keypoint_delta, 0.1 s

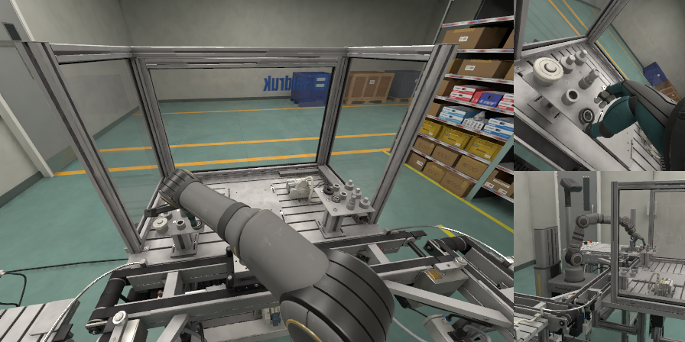R -178 419 410, 0 100 0, -16 0 99, 41, tips 12 13 104, 20 66 105, 5 66 105. Base. Camera 571, 0 53 85, 100 0 0

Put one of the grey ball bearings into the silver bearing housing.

R499512499501501496499501505t500500500i500500499m500500499
